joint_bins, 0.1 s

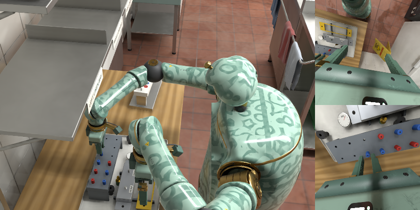R joints 95 18 -96 73 121 -100 87, 552 -88 121, 1 0 -100, 1 100 0, 22. L joints 157 53 -120 126 164 -108 98, 323 231 352, 0 0 -100, 0 100 0, 110. Torso joints 354. Base. Camera 233 870 1221, 7 -75 -66, -99 -11 2

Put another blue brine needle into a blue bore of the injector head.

125 127 128 126 126 129 126 52 128 128 128 128 128 128 128 255 128 128 128 128
